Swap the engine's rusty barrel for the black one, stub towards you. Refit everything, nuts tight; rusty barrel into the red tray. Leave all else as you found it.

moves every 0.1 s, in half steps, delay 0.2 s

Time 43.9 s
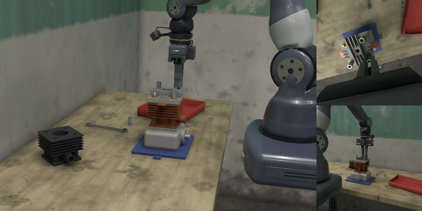C516 R516571562500600499521501598011e568456527

R502498501500490500500
R502498501500480500500
R502498501500476500500
R502498501500476500500
R502498501500476500500
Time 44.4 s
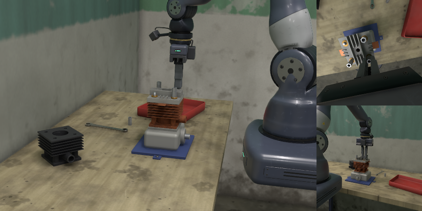C516 R516571562500600499511501599011e568456527

R502498501500478500500
hold
R502498501500496500500
hold
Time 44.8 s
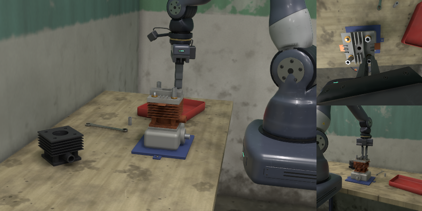C516 R516571562500600499495501600011e568456527

hold
R502498501500474500500
R502498501500444500500
R502498501500420500500
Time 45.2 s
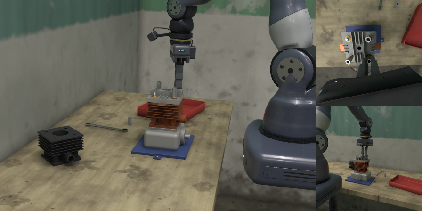C516 R516571562500600499492501600011e568456527

R502498501500404500500
R502498501502396501500
R502498501502396501500
R502498501502396501500
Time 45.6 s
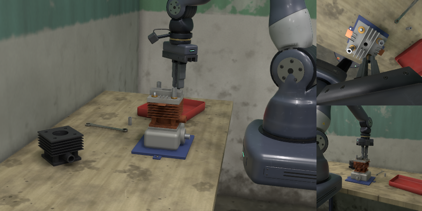C516 R516571562500600499434501575011e568456527

R503498499502394501500
R503498499502394501500
R503498499500394500500
R503498499500396500500
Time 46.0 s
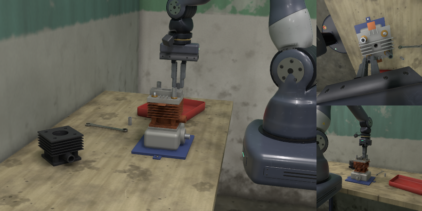C516 R516571562500600499400500505011e568456527

R503498499502396501500
R503498499502394501500
R504498501502394501500
R504498501502396501500
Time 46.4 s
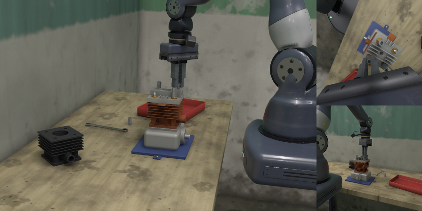C516 R516571562500600499426500433011e568456527

R504498501502394501500
R504498501500394500500
R504498501500396500500
R504498501502396501500
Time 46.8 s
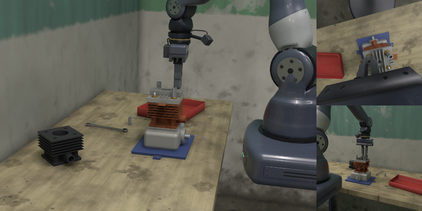C516 R516571562500600499496499400011e568456527

R504498501502396501500
R504498501502396501500
R504498501502394501500
R503498502502396501500
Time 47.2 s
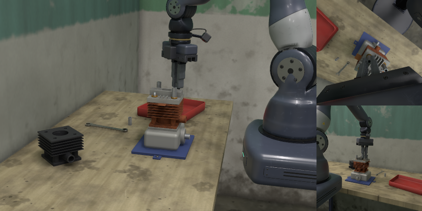C516 R516571562500600499568499427011e568456527

R503498502502396501500
R503498502502396501500
R503498502502394501500
R503498502502394501500
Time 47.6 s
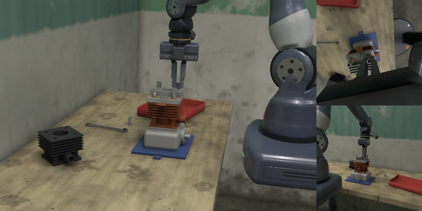C516 R516571562500600499600500498011e568456527

R503498502502400501500
R503498502502432501500
R502498501502470501510
R502498501502490501500
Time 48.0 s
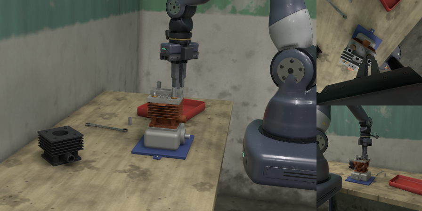C516 R516571562501600499573500568011e568456527

hold
hold
hold
hold
